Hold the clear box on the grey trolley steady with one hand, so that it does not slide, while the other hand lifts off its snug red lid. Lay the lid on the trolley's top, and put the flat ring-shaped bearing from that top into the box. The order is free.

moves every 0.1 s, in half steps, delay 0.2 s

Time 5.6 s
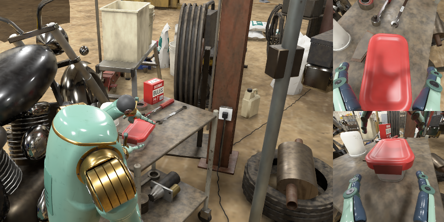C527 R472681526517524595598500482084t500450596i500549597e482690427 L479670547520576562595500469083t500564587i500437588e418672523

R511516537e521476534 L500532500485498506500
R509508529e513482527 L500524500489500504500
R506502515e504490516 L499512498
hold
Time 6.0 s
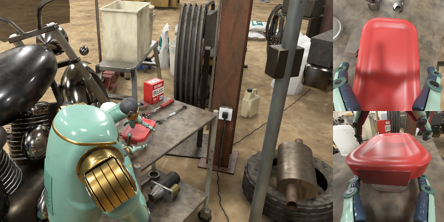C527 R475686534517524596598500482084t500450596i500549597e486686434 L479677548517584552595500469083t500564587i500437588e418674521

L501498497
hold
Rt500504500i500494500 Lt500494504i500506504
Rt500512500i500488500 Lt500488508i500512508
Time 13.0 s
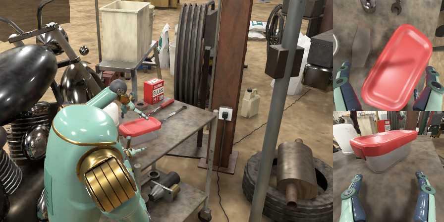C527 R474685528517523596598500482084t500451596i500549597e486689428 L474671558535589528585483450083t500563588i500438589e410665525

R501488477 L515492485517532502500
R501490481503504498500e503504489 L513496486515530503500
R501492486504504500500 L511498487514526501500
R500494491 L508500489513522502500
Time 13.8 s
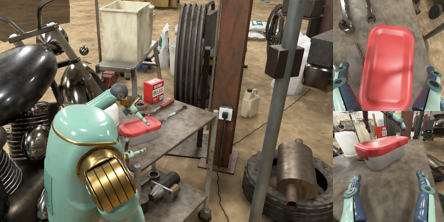C527 R474683522522519596598500478084t500450596i500549597e485691424 L479670554544584531560498420083t500563588i500437588e408665525

L501520497
L499522498
L499520498
L499516498
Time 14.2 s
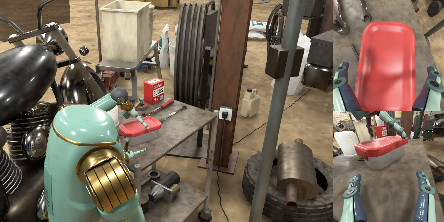C527 R474683522522519596598500478084t500450596i500549597e485691424 L480675554544584532558500419083t500563588i500437588e407667523

L499512498
hold
hold
hold
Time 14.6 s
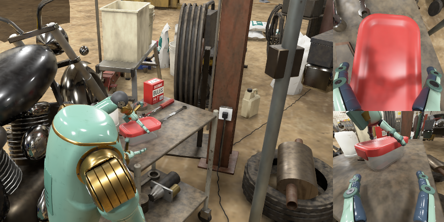C527 R474683522522519596598500478084t500450596i500549597e485691424 L480678554544584532558500419083t500563588i500437588e407668521

Lt500488508i500512508
hold
Lt500488507i500512507
Lt500495502i500506502
Lt500494502i500512505
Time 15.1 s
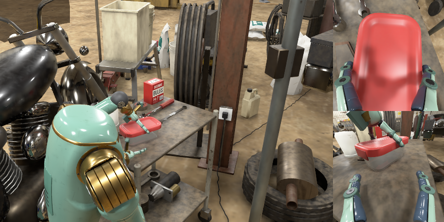C527 R474683522522519596598500478084t500450596i500549597e485691424 L480677554544584532558500419083t500556593i500443593e407668522

Lt500495502i500512505
L499500498500498500500t500494503i500512505
L500500496500494500500
L501498493500488500500
L500498491500482500500
L501500490500478500500e505500504
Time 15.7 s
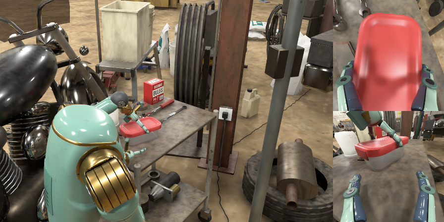C527 R474683522522519596598500478084t500450596i500549597e485691424 L480677554543584533560500420083t500555593i500445593e407668522

L500500488500472500500
L499498487500468500500
L499498487500466500500
L501500486502464499500
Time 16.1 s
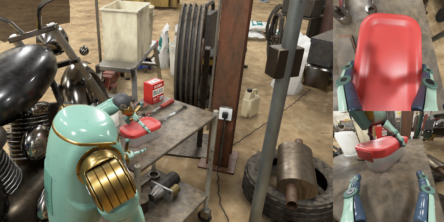C527 R474683522522519596598500478084t500450596i500549597e485691424 L480677552537584540573500432083t500555593i500446593e409668522

L501500486502464499500
L499500487500464500500
L500500488500466500500i500509504
L500500488500470500500
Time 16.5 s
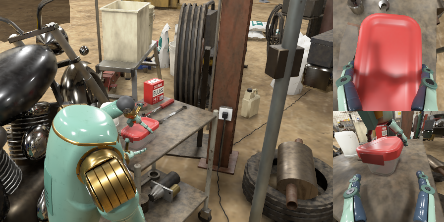C527 R474683522522519596598500478084t500450596i500549597e485691424 L480677549525584548588500453083t500555593i500446593e414670523

L501500490500474500500e522502506
L500500491500480500500
L499500494500486500500
L500500496500490500500
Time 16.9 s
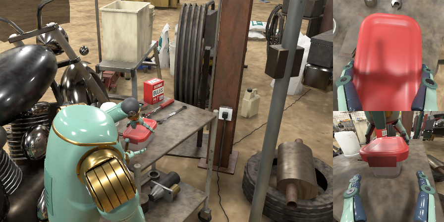C527 R474683522522519596598500478084t500450596i500549597e485691424 L480677548515584552596500472083t500555593i500445593e418671524

hold
hold
hold
Re509496504
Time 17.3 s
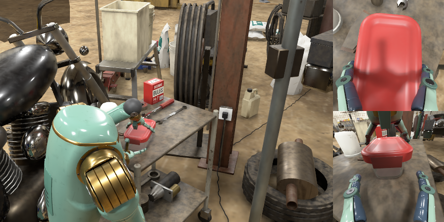C527 R474683522522519596598500478084t500450596i500549597e485691424 L480677547512584553598500478083t500555593i500445593e420672524

Re523492508
Re532488512 L499500498
R502502508
R505506529499502498500
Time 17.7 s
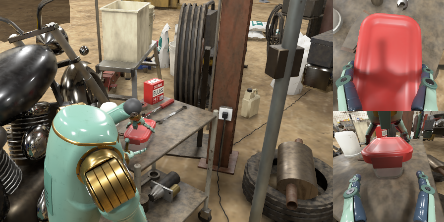C527 R474683522522519596598500478084t500450596i500549597e489690425 L480677547512584553598500478083t500555593i500445593e420672524

R507508546499504498500
R509508550
R510506543
R507504533e499482530
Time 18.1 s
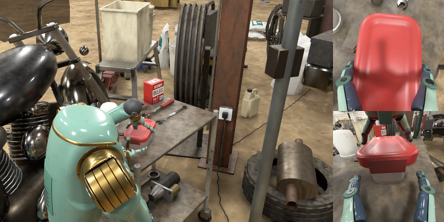C527 R475685530524520595597499476084t500450596i500549597e487687431 L480677547512584553598500478083t500555593i500445593e420672524

R504502520e505484522
R502500508e504492511
Re500498504
hold
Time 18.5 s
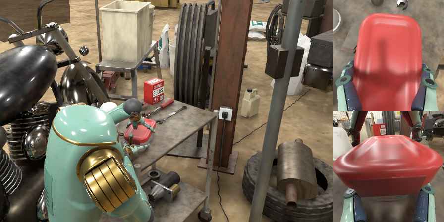C527 R477686536524520595597500476084t500450596i500549597e487684436 L480677547512584553598500478083t500555593i500445593e420672524

hold
Rt500509500i500488500
Rt500512500
Rt500511499i500489499
Rt500506500i500499500
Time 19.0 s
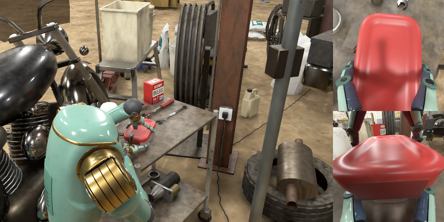C527 R477686536524520595597500476074t500457597i500542597e487684436 L480677547512584553598500478083t500555593i500445593e420672524

Rt500505502i500488502
Rt500512503i500476502
Rt500517503i500469500
Rt500518502i500471500
Rt500520501i500469498 L499498498
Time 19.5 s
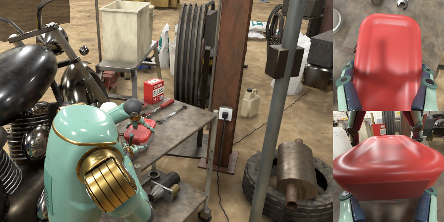C527 R477686536524520595597500476072t500458597i500540597e487684436 L480677547512584553598500478083t500555593i500445593e420672524

L499496498
L499492498
L499490498t500492503i500511504
L498488497t500490504i500514505
L498486497t500489504i500516506e502490508
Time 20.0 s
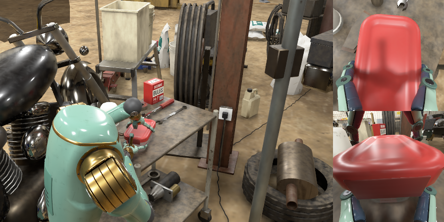C527 R477686536524520595597500476072t500458597i500541597e487684436 L480676547512584553598500478083t500554594i500446594e420671525

L499484498t500488505i500518506e499482514
L499482498t500486505i500520506e498476517
L498486497t500485505i500522506e498480513
L498492497t500484505i500524506
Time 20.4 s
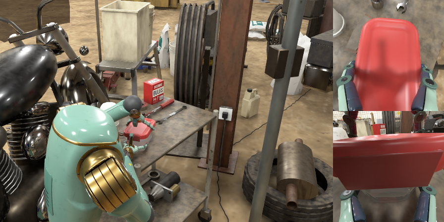C527 R477686536523520595597500476072t500458597i500540597e487684436 L480674547512584553598500478083t500553594i500447594e420668527

Lt500483505i500526506
Lt500482505i500527506
hold
L500494500
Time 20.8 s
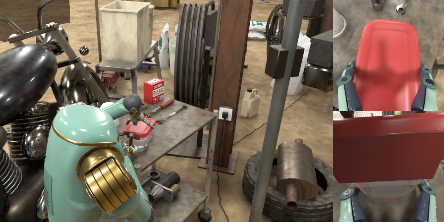C527 R477686536523520595597499476072t500458597i500540597e487684436 L480673547512584553598500478083t500553594i500447594e420667528

L502490503
L501486506
L501480506e502480515
L506474510500502500500e504472520
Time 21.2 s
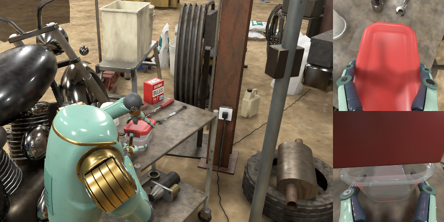C527 R477686536523520595597499476072t500458597i500540597e487684436 L480672548512584553598500478083t500552594i500447594e420666528

L514468524500504500500
L531472540500510500500
L554484552500516500500
L571496559502522499500
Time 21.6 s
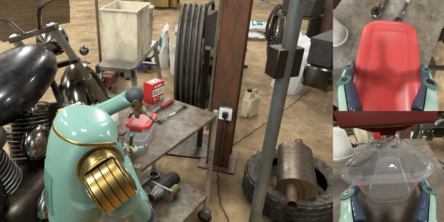C527 R477686536524520595597500476072t500458597i500541597e487684436 L484666554514584552597500474083t500552594i500447594e423661532

L578502562502526499500
L580506561502528499500
L580510561500528500500
L578520558500526500500
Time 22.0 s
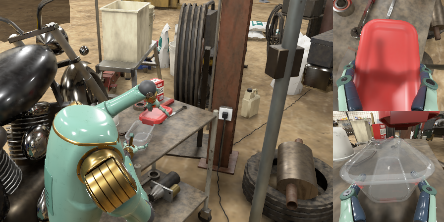C527 R477686536524520595597500476072t500458597i500541597e487685436 L500667567523584549591500458083t500552594i500447594e436660534

L570532552501524497500
L555544541501518497500
L535554526
L518556513
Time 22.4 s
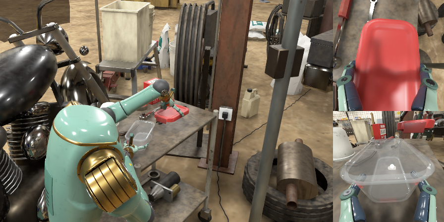C527 R477686536524520595597500476072t500458597i500541597e487685436 L515674579531584544582500443083t500552594i500447594e448659533

L508550502500502500500e505510493
L502542499
L499530498
L498520497
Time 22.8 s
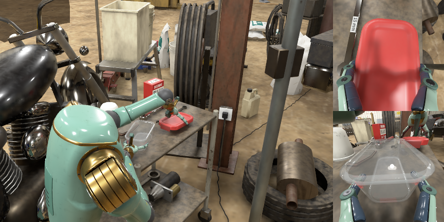C527 R477686536524520595597500476072t500458597i500541597e487684436 L518685581532584544581500442083t500552594i500447594e450661532

hold
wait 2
Rt500510501i500484501 Lt500491503i500513505
Rt500501500i500500501 Lt500499500i500500501
Rt500498500i500502500 Lt500502500i500498499
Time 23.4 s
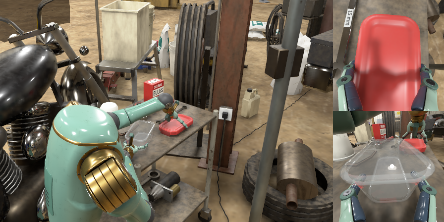C527 R477686536524520595597500476075t500457597i500543597e487684436 L518688581532584544581500442083t500554593i500444593e450662531

Rt500496500i500504500 Lt500504499i500497498
Rt500493500i500505500 Lt500512492i500491494
Ri500506500 Lt500512490i500487490
Ri500503500 Lt500508493i500491494
Ri500501500 Lt500501499i500499499
hold
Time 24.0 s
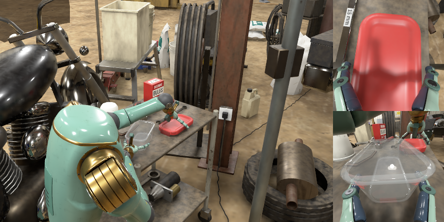C527 R477686536524520595597500476084t500450597i500549597e487684436 L518688581532584544581500442083t500566586i500435586e450662531

Lt500498502
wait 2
R496492484 L496484500502498499500
R490482457 L491458505504494500500
R493466438500502500500e521514463 L475446521508488498500
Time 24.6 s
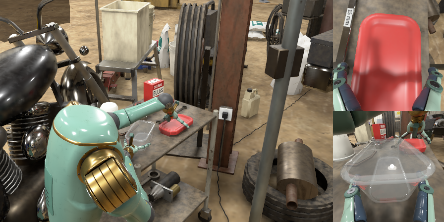C527 R477686536524520595597500476084t500450597i500549597e487685435 L518688581532584544581500442083t500565587i500436587e449662531

R502448430495502503500e534508467 L449454544511480496500
R515440441487500505500e539496483 L428472563516472496500
R526440460476500506500e538484506 L420486570518468495500
R532446475472500507500e534474524 L418492571519466494500
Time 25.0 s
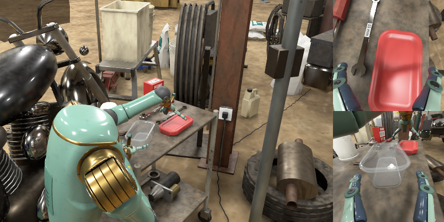C527 R477678523524523594597500475084t500450597i500549597e493687428 L510678588528580553587501451083t500565587i500436587e444659534

R531452485473500506500e528470530 L418496571519466494500
R528456489478500505500e523470529 L421498569519468494500
R525462491481502506500e517474527 L425498567518470495500
R521470493482502505500 L432498558516472496500
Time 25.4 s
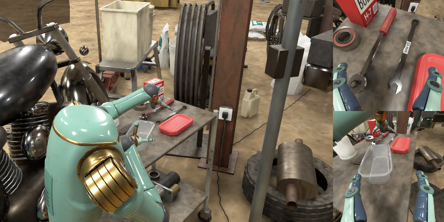C527 R483667519522541588597500475084t500450597i500549597e499681434 L493677604516571568597502474083t500565587i500436587e437657535

R517476493487500505500 L440496552514474497500
R510484494492500502500 L447496545512478498500
R505490497 L456496536511482496500
L470498524508488498500
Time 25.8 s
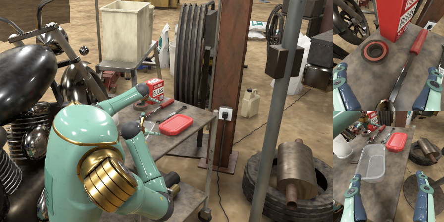C527 R488662518521552583597500475084t500450597i500549597e501678437 L479677617504563578600501494083t500565587i500436587e436656536

R499498498 L486498508
hold
hold
hold
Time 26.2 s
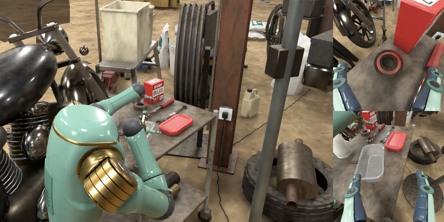C527 R488661518521552582597500475084t500450597i500549597e501677438 L474677622499559581600500501083t500565587i500436587e436656536

hold
hold
L498496497
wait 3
L500494496
R498496497e502504508 Le500504504
Re504510516 Le498512505
R499498498e503516519 Le499520507
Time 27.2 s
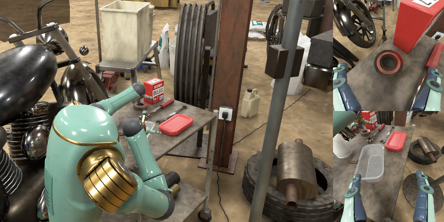C527 R488661518521552582597500475084t500450597i500549597e501678438 L474677621499559581600500501083t500565587i500436587e436656536

Re503514517 L499496498e501518506
R499498498 L498498497e502514503
hold
hold
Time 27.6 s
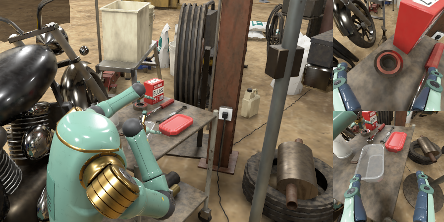C527 R488662518521552582597500475084t500450597i500549597e502681441 L474677621499559581600500501083t500565587i500436587e435659538

hold
hold
hold
hold
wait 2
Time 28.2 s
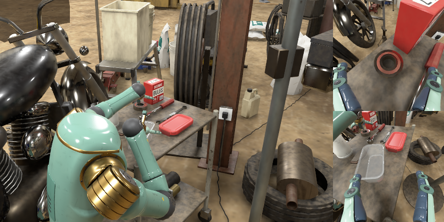C527 R488662518521552582597500475084t500450597i500549597e502681442 L474677621499559581600500501083t500565587i500436587e435660538

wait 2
L499516507502500499500t500497502i500504503
L501534518502498499500t500489507i500512508
L502544520
L502540515t500488507i500512507
L500534512t500497502i500506503
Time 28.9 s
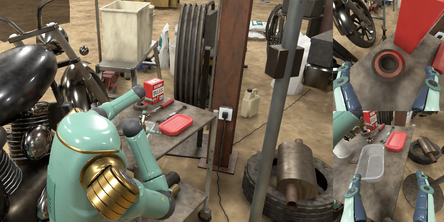C527 R488662518521552582597500475084t500450597i500549597e502681442 L474683625498559581600500502083t500556592i500444593e440660537

L498524505t500492504i500514505
L498512501t500498501i500503501
Lt500498501
Lt500497501i500508502
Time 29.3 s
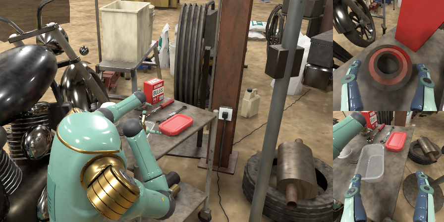C527 R488662518521552582597500475084t500450597i500549597e502681442 L475689627498559581600500502083t500549597i500455598e444660537

Lt500499500i500498499
Li500497499
Lt500502499
hold
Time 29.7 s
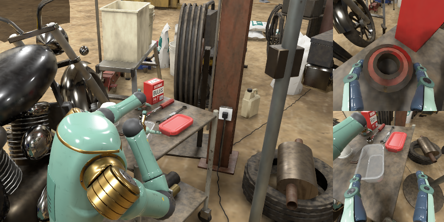C527 R488662518521552582597500475084t500450597i500549597e502681442 L475689627498559581600500502082t500547597i500454598e444660537

L497496495
hold
hold
hold
Lt500491501i500512500
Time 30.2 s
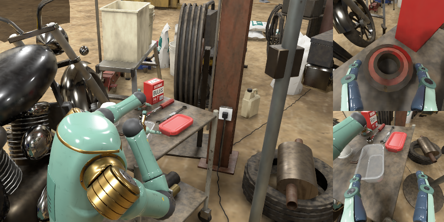C527 R488662518521552582597500475084t500450597i500549597e502681442 L474689627498559581600500502083t500549596i500452597e444660537

Lt500487500
Lt500488500i500511500
Li500502500
Lt500496502i500513501
Lt500487502i500527499
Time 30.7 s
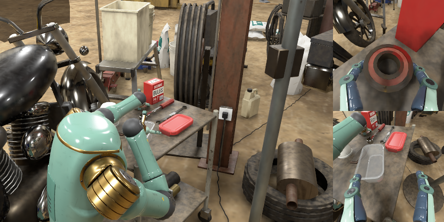C527 R488662518521552582597500475084t500450597i500549597e502681442 L474689627498559581600500502068t500540596i500460597e444660537

Lt500479501i500537495
Lt500478500i500534495
L499484494500504500500t500474498i500535493
L499462489498508501500i500534493
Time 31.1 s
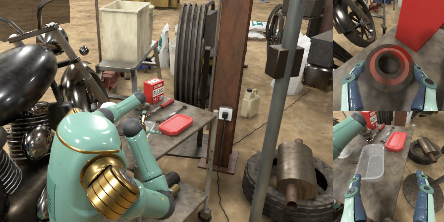C527 R488662518521552582597500475084t500450597i500549597e502681442 L474689627498559581600500502065t500540597i500464597e444660537

L497432483497512504500
L499410469497518504500t500476498
L500412454496524505500
L499432445493530508500e438478504
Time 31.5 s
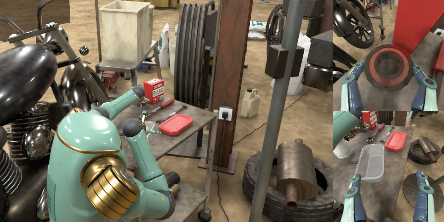C527 R488662518521552582597500475084t500450597i500549597e502681442 L474678624504560580600502493065t500539597i500463597e436659538

L500456443492534511500e439476502
L501472440492536511500e440474499
L501482440492536511500
L501488440490538510500
